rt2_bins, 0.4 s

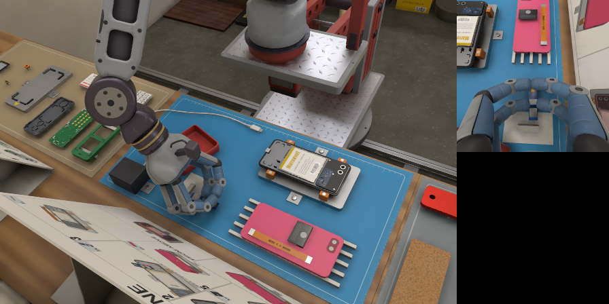R 851 142 822, -3 57 -82, 100 6 0, 0, tips 18 -8 130, 18 5 130, -18 13 131, -18 -13 131. Camera 1123 428 1404, -50 -42 -76, -52 84 -12

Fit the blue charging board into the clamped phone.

0 128 128 142 128 128 127 255 128 128 128 128 128 128 128 128 128 128 128 128
